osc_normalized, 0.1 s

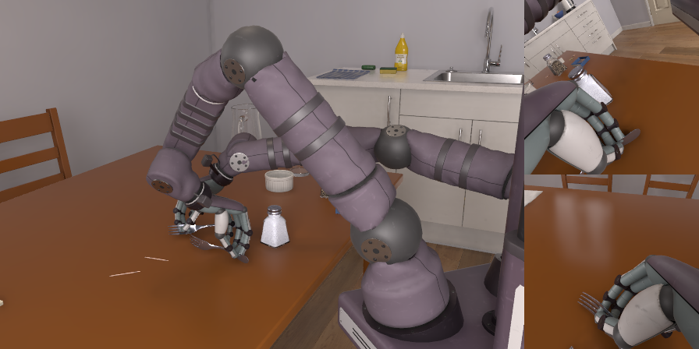R 586 452 16, -32 39 -86, 85 52 -8, 0, tips 22 39 138, 23 49 141, 5 40 137, -9 36 58, -23 36 52. L 404 366 19, -9 -14 -99, -35 93 -10, 0, tips 12 -37 139, 20 -48 141, 3 -47 140, -12 -47 136, -27 -45 121. Camera -632 621 540, 91 -28 -30, -30 -95 -3

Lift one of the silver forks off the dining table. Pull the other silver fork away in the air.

[0.000, 0.000, 0.000, 0.000, 0.000, 0.000, 1.00, 0.016, -0.063, 0.022, 0.010, 0.057, 0.025, 0.001, 0.025, 0.013, 0.000, 0.000, 0.000, 0.000, 0.000, 0.000, 0.000, 0.000, 0.000, 0.000, 0.000, 0.000, 1.00, -0.009, 0.079, 0.028, 0.004, -0.051, 0.020, -0.003, -0.025, 0.010, 0.000, -0.016, 0.003, 0.000, 0.000, 0.000]
